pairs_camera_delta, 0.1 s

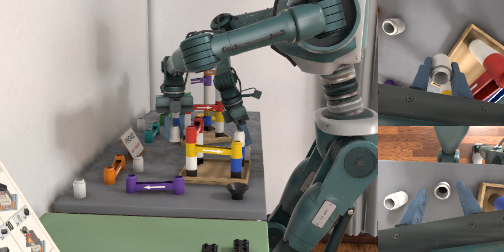R 189 43 1709, 35 90 25, 14 21 -97, 52. L -44 26 1576, 1 97 22, 99 -4 13, 31. Base. Camera 486, -1 -98 -22

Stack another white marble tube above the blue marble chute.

R: position x=+1 y=+25 z=+6 | L: position x=+0 y=+0 z=+0 grip=-31 | base forward=+0 left=+0 turn_left=+0.0
